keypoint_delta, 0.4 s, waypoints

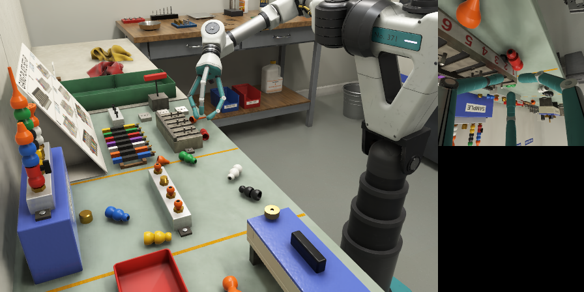R -55 442 1037, -12 65 -75, 82 -36 -44, 28, tips 0 -20 199, 17 10 199, -18 10 199. Base. Camera 510, -1 47 88, 100 1 0

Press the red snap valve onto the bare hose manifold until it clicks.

R500503503504498496495499499t500500500i499500500m500500500 B499500500
